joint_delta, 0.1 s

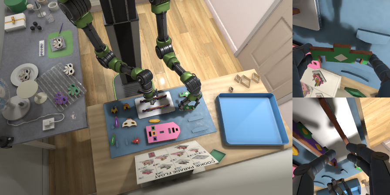R joints -39 11 102 -18 -85 -114, 476 112 103, -5 36 -93, -92 35 19, 20, tips 0 -19 146, 12 18 146, -12 18 146. L joints 13 11 97 -18 -89 -98, 586 319 71, 30 -31 -90, 1 95 -32, 108, tips 0 62 146, 12 -63 147, -12 -63 147. Torso joints 703. Base. Camera 904 -37 1172, -38 8 -92, 23 97 -1

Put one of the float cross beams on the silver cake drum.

R537484515560503594501t500500500i500500500m500500500 L502510497533455562485t500495501i500504501m500504501 B500500500
